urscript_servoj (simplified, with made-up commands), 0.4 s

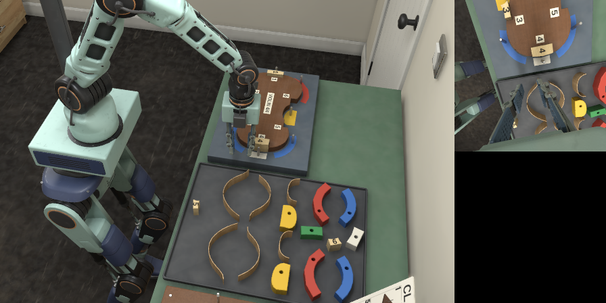R joints 19 24 34 122 -21 39 -66, 424 66 112, 1 0 -100, 100 8 1, 36. Torso joints 408. Base. Camera 578 -859 1150, -14 65 -75, 98 20 0
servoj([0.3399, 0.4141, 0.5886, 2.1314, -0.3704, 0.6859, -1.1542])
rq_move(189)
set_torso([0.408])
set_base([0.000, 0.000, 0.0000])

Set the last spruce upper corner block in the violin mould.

servoj([0.6590, 0.2892, 0.6238, 2.3249, -0.3037, 0.6022, -1.5551])
rq_move(195)
